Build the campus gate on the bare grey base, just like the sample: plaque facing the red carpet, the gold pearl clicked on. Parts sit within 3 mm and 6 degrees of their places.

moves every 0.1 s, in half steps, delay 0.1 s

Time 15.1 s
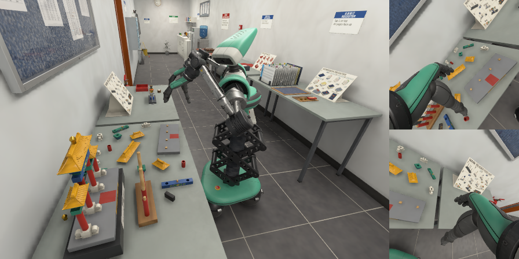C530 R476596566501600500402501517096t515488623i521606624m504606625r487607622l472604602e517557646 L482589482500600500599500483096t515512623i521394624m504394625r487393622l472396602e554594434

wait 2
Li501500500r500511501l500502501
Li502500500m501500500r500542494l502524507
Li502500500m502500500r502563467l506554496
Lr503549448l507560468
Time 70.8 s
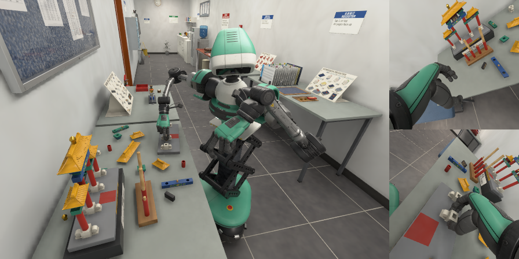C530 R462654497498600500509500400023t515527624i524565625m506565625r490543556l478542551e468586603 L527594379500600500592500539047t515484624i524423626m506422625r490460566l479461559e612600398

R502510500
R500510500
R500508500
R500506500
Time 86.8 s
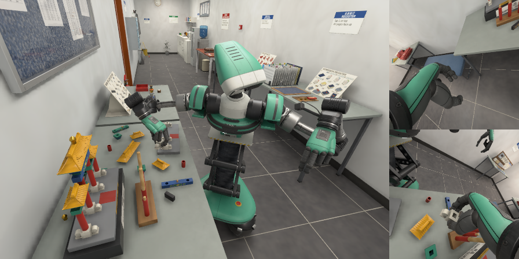C530 R464622433500600499593500463023t515528624i523566625m506566625r490542556l478542551e435611513 L601605378500600499561501579047t515484624i524423626m506422625r490460566l479461559e665616432

R502456500e508466497 L500458500e497454512
R500456500t500517495m500491496r500501500e510464497 L500456500e497452512
R500454500e510462497 L500452500e497448510
R500454500e511462495 L500454500e497450510
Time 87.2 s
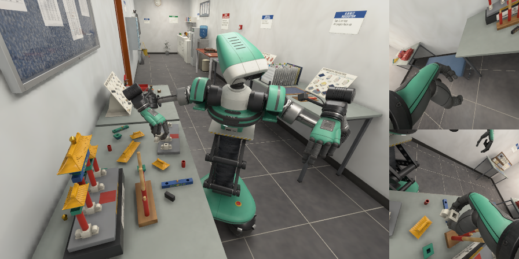C530 R464612433500600499593500463023t515528624i523566625m507566625r490543556l478542551e437604512 L601594378500600499561501579047t515484624i524423626m506422625r490460566l479461559e664606434

R500456500e510464497 L500458498e497454510
R500458498e511464495 L500458498e497454510
R500458498e511464495 L500458500e497454510
R500458498e511464495 L500460500e497454508
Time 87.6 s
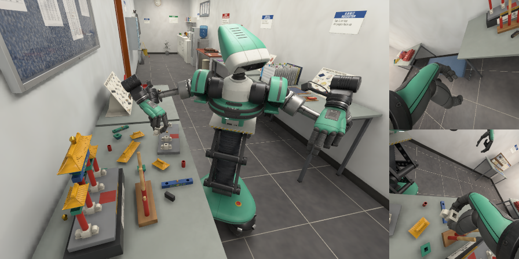C530 R464603433500600499593500463023t514528624i523566625m507566625r490543556l478542551e439596511 L601585377500600499561501579047t515484624i524423626m506422625r490460566l479461559e663596435

R500462500e511468495 L500464498e497458508
R500466500e511472495 L498466498e495460507
R500472498e512472497 L498472498500500500500e497464510
R498484498e510482497 L500484498e499474508
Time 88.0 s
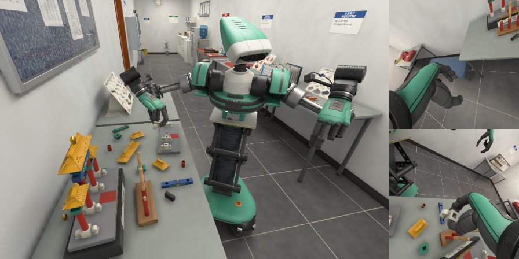C530 R464596433500600499593500463023t514528624i523566625m507566625r490543556l478542551e441589510 L601578377500600499561501579047t515484624i524423626m506422625r490460566l479461559e663587437

R500496500502500500500e506496497 L500496500
R500502500e502506496 L500504500502500498500
Rt502517495i500492497
L500496500500500500500
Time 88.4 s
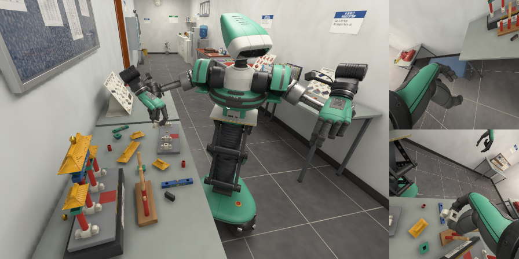C530 R464595433500600501593500462023t514528624i523566625m507566625r490543556l478542551e443588510 L601578377501600500561499579047t515484624i524423626m506422625r490460566l479461559e663584438

L500496502
B500500499
B499500493
B499501483
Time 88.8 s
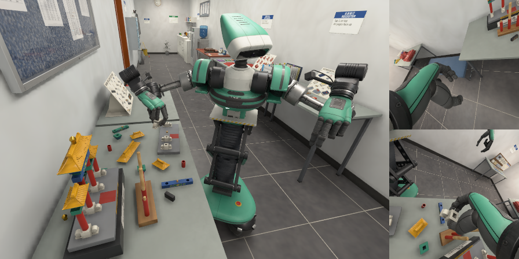C530 R464595433500600500593500462023t515528624i524566625m507566625r490543556l478542551e443588510 L600577377500600500561500579047t515484624i524423626m506422625r490460566l479461559e662584438

B498501473
B498501464
B497501454
B497502445
